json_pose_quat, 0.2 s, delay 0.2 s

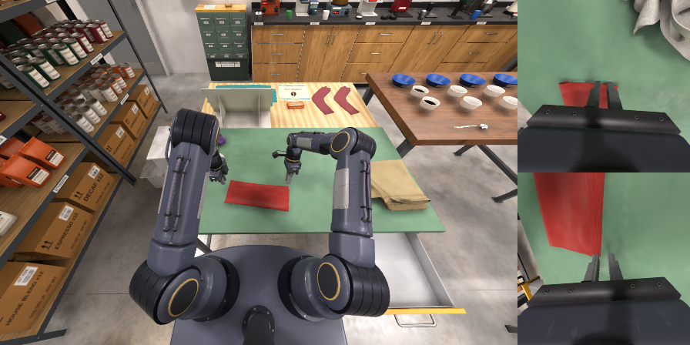R 527 -153 829, -37 8 -93, 93 8 -36, 16. L 512 178 851, -1 -11 -99, 99 -15 0, 12. Base. Head 0 55. Camera 47 0 1591, 57 0 -82, 0 -100 0
{"right": {"position": [0.527, -0.153, 0.829], "rotation": [0.162, -0.671, -0.717, 0.099], "gripper": 0.016}, "left": {"position": [0.512, 0.178, 0.851], "rotation": [0.036, 0.756, 0.652, -0.040], "gripper": 0.012}, "base": [0.000, 0.000, 0.000], "head": [0.000, 0.960]}

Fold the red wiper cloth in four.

{"right": {"position": [0.530, -0.152, 0.863], "rotation": [0.132, -0.675, -0.722, 0.071]}, "left": {"position": [0.511, 0.178, 0.851]}}
